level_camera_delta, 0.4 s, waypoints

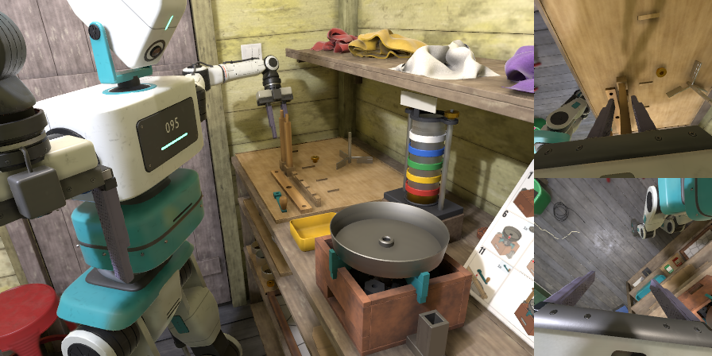R -232 266 317, 0 100 0, 61 0 79, 128. L 22 420 1374, 11 91 -39, 96 0 27, 39. Base. Camera 1403, -3 40 92, 100 7 0

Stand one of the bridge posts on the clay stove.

R500500500 L506506478500499500500 B500500501
